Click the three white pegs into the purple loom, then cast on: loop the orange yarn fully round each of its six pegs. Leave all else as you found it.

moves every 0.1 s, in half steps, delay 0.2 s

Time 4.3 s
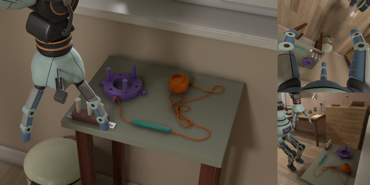C539 R463636408500600500405501532142t500418647i571541647m429541647e409537350

hold
B504500500
B513498500
B527496500
B540495500
B550494500
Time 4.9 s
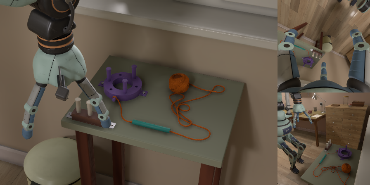C539 R464636410501600500405501532142t500418647i571541647m429541647e410537352

B557493500
B560492500
B562492501
B559493501
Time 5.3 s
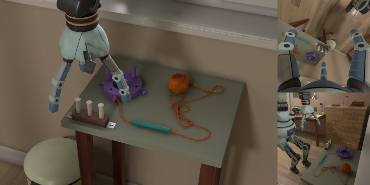C539 R474636431500600500405501532142t500418647i571541647m429541647e418537370

B554493500
B545494500
B536495500
B523497500
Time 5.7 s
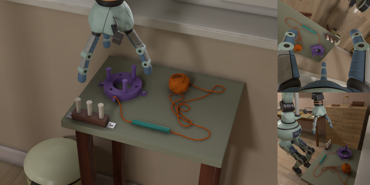C539 R485636454500600499405501532142t500418647i571541647m429541647e430537394

hold
hold
hold
hold
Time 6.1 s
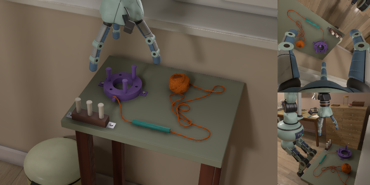C539 R489636462500600499405500532142t500418647i571541647m429541647e435537404

hold
hold
hold
hold
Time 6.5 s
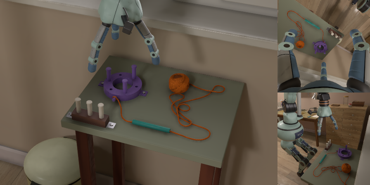C539 R489636461500600500405500532142t500418647i571541647m429541647e434537404

hold
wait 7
R493506502500494500500t500504500i496498500m504498500
R489512502500488500500t500512500i490494500m510494500
R483514504500484500500i490494500m510494500
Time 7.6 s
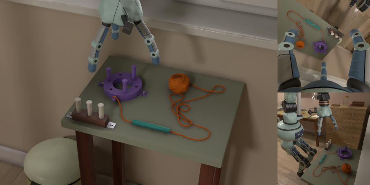C539 R489636461500600500405500532142t500418647i571541647m429541647e434537404

R481516506500482500500t500510499i491495499m509495499
R481518506500482500500t500506500i491495500m509495500
R481518504500480500500t500505500i490495500m510495500
R481518504500480500500t500505500i490494500m510494500
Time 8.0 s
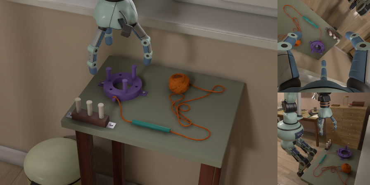C539 R485639463500600500402500519119t500432647i558534647m442534647e433537405

R481518504500482500500t500507500i490494500m510494500
R481518504500482500500t500508500i490494500m510494500
R481518504500480500500t500508500i490494499m510494499
R481516506500482500500t500508500i490494495m510494495
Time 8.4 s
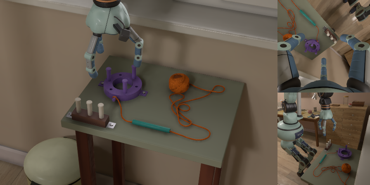C539 R481643463500600499400501507099t500438647i548528647m452528647e433537405

R479518505502482501500t500508500i490494491m510494491
R480518503502482501500t500509500i488493487m512493487
R481516504500482500500t500511496i490494490m510494490
R481518506500482500500t500512492i490495495m510495495
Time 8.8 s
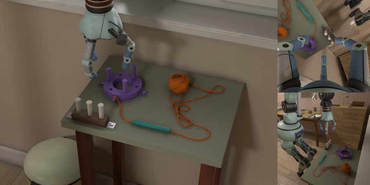C539 R477647464500600500400500492072t500448647i535520642m465520642e432537406

R481518506500480500500t500512489i491495499m509495499
R481516504500480500500t500512490i495497500m505497500
R481518504500482500500t500510493i496497499m504497499
R481518506500482500500t500508497
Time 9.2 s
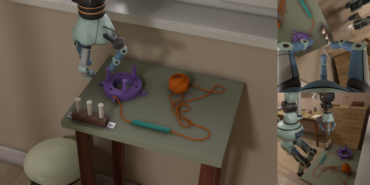C539 R473651465500600500402500478044t500463639i522513633m478513633e431538408

R481518506500482500500t500506499i498499500m502499500
R481518504500480500500t500505500
R481518504500480500500t500505500
R481518506499482502500t500503500
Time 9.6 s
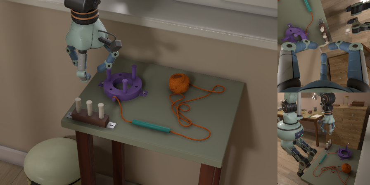C539 R468655467501600500407500463029t500475633i519511633m481511633e430539410

R481518504499482502500
R481518504502482501500
R483520504502484501500
R486522503500486500500
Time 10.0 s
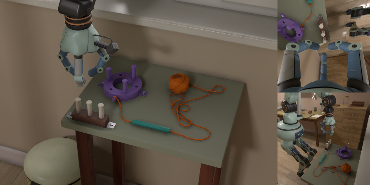C539 R465659467500600499413499451026t500479633i518510633m482510633e430540411

R489524502500488500500
R490524503500490500500
R493524502500494500500
R496522500
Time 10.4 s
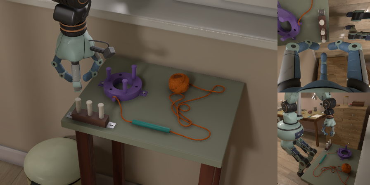C539 R462663468500600500419500442026t500479633i518510633m482510633e430541413

R497518501500498500500
R499510502
R500504500
R500502500
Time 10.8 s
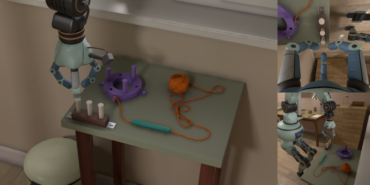C539 R460668468500600500421500439026t500479633i518510633m482510633e430543416

hold
hold
hold
R500508500t500501499i498499499m502499499
R500518500t500503498i495497497m505497497
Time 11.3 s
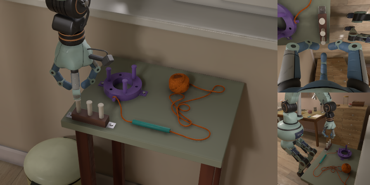C539 R460669469500600500421500439026t500479633i518510633m482510633e430544416

R499530502t500501500i499500500m501500500
R499538502
R499538502i502501501m498501501
R500536500
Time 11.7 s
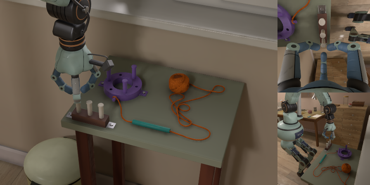C539 R460674469500600500421500439021t500480632i515509632m485509632e431546418

R500528500
R501522498
R500512500
hold
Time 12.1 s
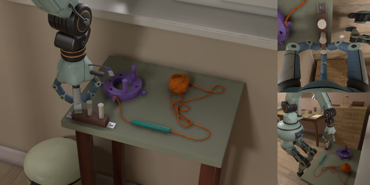C539 R460681469500600500421499439024t500480633i517510632m483510632e433550421

hold
Rt500505500i496498500m504498500
hold
Rt500505500i496498500m504498500
Rt500504500i496498500m504498500
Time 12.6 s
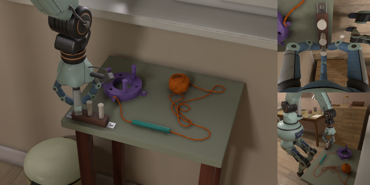C539 R460682469500600500421500439022t500481633i516510632m484510632e433551422

Rt500504500i496497500m504497500
Rt500504500i496497500m504497500
Rt500502500i498499500m502499500
Rt500502498i497499497m503498497
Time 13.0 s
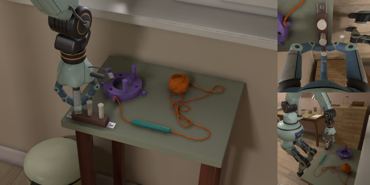C539 R460682469500600500421500439011t500487633i512507633m488507633e433551422

Rt500504496i494497494m506496494
Rt500506495i491495493m509495493
Ri492495494
Rt500505497i493496495m508496495
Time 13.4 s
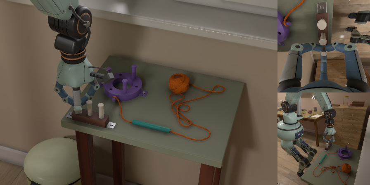C539 R460682469500600500421500439008t500488632i510506632m490506632e433551422

Rm507496495
hold
hold
hold
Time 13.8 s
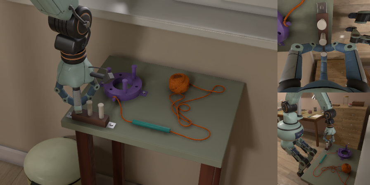C539 R460682469500600500421500439007t500489631i510505631m490506631e433551422

R500498500
R500490500
R500478500
R500462500
R501448503
R508436512
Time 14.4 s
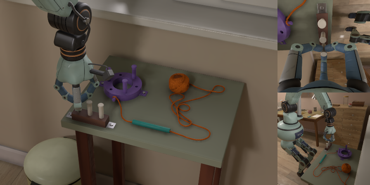C539 R460678469500600500421500439007t500489631i510505631m490506631e433549421

R519434529
R533456553
R546480575
R553496586
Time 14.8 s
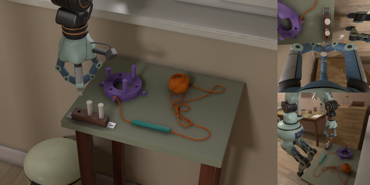C539 R463665473500600500421500439007t500489631i510505631m490506631e431544416

R553500586
R553500586
R553502586
R552506584
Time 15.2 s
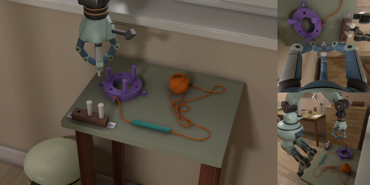C539 R476664494499600499421499439007t500489631i510505631m490506631e438560428

R546512575
R532530551
R516546525
R507542511
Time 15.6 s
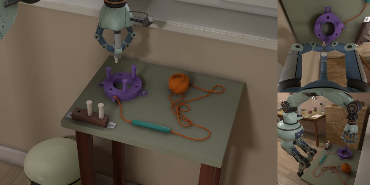C539 R485666508499600499421499439007t500489631i510505631m490506631e443576435

R502528505
R500516500
hold
R500500500i492497495m506495495
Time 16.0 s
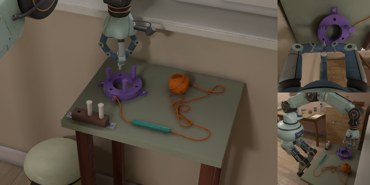C539 R486674510500600499421499439007t500489631i510505631m490506631e445585438

hold
hold
R500506500
R502514501
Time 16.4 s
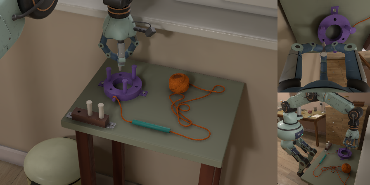C539 R486675510500600500421500439007t500489631i510506631m490506631e445585438

R501518503
R501518503
R500516500
R500512500
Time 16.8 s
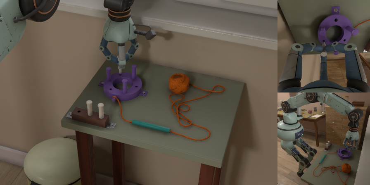C539 R486677510500600500421500439007t500489631i510506631m490506631e445587438

R500506500
hold
hold
R500508500t500508495i488495493m510493492
R500516500t500509494i487494491m512492491
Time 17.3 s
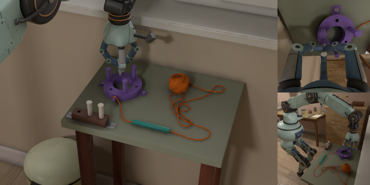C539 R486680510500600500421500439007t500489631i510506631m490506631e446588439

R500524500m512492490
R500528500
R500528500t500509494
R501532498
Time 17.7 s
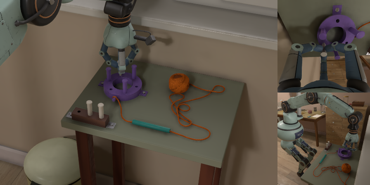C539 R487682510500600500421500439007t500489631i510506631m490506631e446590439

R500524500
Ri487492491m513492491
hold
hold
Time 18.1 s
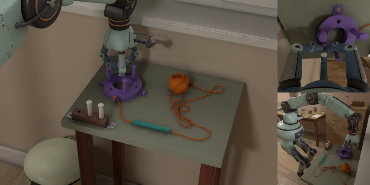C539 R487683510500600500421500439007t500489630i510506630m490506630e446591439

R498512499
R498502499
R500498500
R500496500
hold
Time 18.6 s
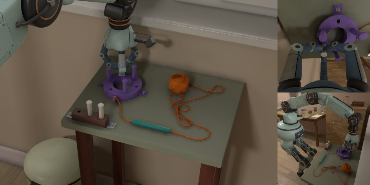C539 R486683510500600500420500439007t500489631i510506631m491506631e446590439

hold
R500500500t500507495i489494492m510494492
Rt500502499i496498498m504498498
Rt500499500i501500500m499500500
Rt500497500i503502500m497502500
Rt500495500i504503500m496502500
R500500500t500491501i507505500m492504500
R500488500t500493501
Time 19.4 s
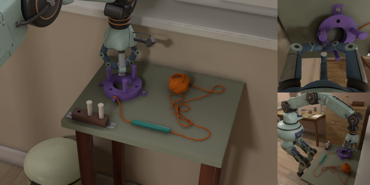C539 R486683510500600500421500439011t500487631i512506632m489507631e446590439

R499470497i504502501m496502501
R496448488i501501501
R490436475
R476454444
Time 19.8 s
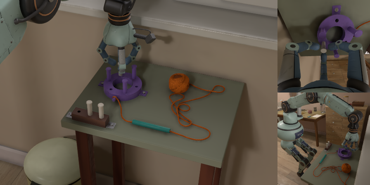C539 R486678509500600500421500439026t500479632i518510632m482510632e446588439

R464478414
R458494401
R456498396
R455498398
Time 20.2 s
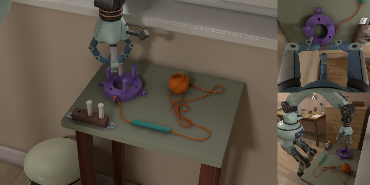C539 R480670496500600500421500439026t500479632i518511633m482510632e442568432

R457500400
R462510409
R468524426
R482538457
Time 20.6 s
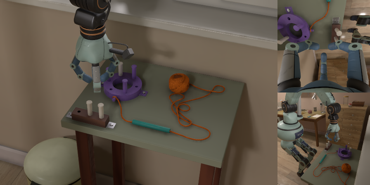C539 R471670474500600501421501439026t500479632i518511633m482510632e436550420

R495546485
R501542498
R500532500
R498518499
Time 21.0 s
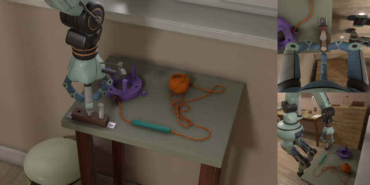C539 R468678466500600500421500439026t500479632i518511633m482510632e436549419

hold
hold
R502500501
hold
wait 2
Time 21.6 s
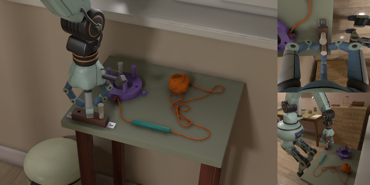C539 R468682466500600500421500439026t500479632i518511633m482510632e437551421

Rt500506500i496497500m504498500
R503500499
Ri496497500m504497500
Rt500504500i495498500m504497500
Rt500504500i495498500m504497500
Ri495498500m504498500
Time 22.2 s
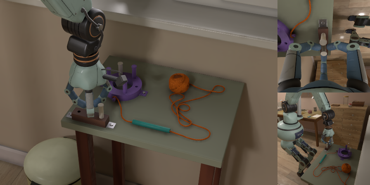C539 R468682466500600500421500439016t500484632i514508633m486508633e437551421

Rt500504500i496497500m505498500
R500498500t500500499i498499498m502499498
R500490500t500503498i495497496m505497496
R500476500t500505496i492495493m508495493
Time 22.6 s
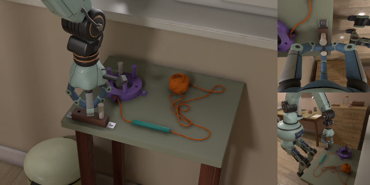C539 R468681466500600500421500439009t500488633i511506633m489506633e437551421

R500458500t500506496i491495494
R503442503i492496494
R517434517
R535436537500502500500
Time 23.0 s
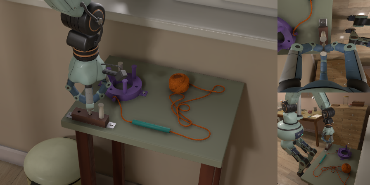C539 R468676466500600500421500439007t500488632i510505632m490505632e436548418

R555460557500504500500
R571486572500504500500
R576500576500506500500
R575502578500506500500
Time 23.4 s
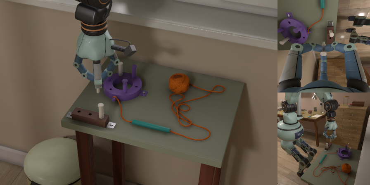C539 R475664474500600500420500440007t500488632i510505632m490505632e436547417

R572506576
R567514570503504499500
R547532546503504499500
R522548521
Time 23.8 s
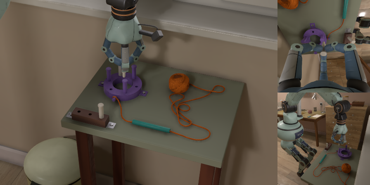C539 R492664490499600499418499443007t500488632i510505632m490505632e446564427

R505546508
R501534503
R500518500
R500508500
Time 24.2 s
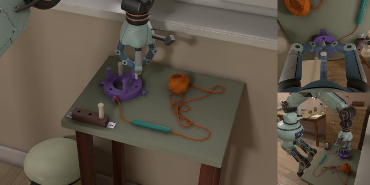C539 R498673496499600499417499445007t500488632i510505632m490505632e451577431

hold
hold
hold
R500506500
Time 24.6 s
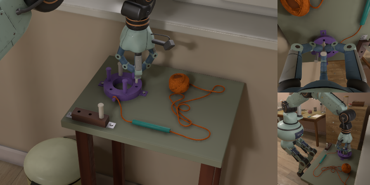C539 R498675496500600500417500445007t500488632i510505632m490505632e451578432

R500512500
R501516498
R501514498
R500514500
R500510500
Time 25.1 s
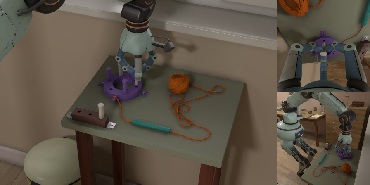C539 R498678496500600500417500445007t500488632i510505632m490505632e451579432

R500506500
hold
hold
R500510500t500506496i490496494m509494494
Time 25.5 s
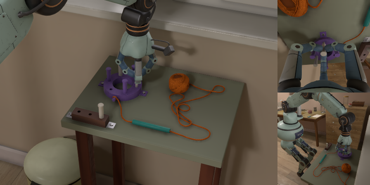C539 R498679496500600500417500445007t500488632i510505632m490505632e451580432

R500518500t500509494i487494490m512492490
R498524499i486494490
R500526500
R498528499
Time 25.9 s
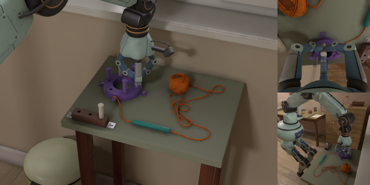C539 R498681496500600500417500445007t500489631i510505632m490505632e452581433

R500530500
R498526499i486492490m514492490
hold
hold
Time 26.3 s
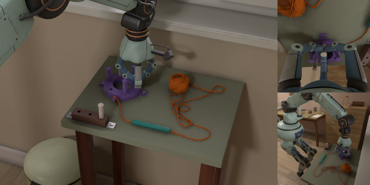C539 R498683496500600501417501445007t500489630i510506631m490506631e452582433

R500512500
R500502500
R500498500
R500496500
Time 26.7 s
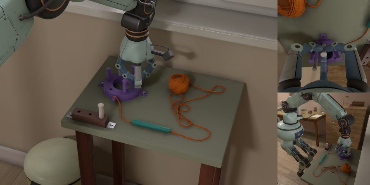C539 R498683496500600500417500445007t500489631i510505631m490506631e452582433

R500496500
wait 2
R500498500t500505497i493496495m507496495
R500500500t500500499i499500500m501500500
Rt500498500i502501500m498501500
Rt500496500i504502500m496502500
Rt500492501i508505500m492504500
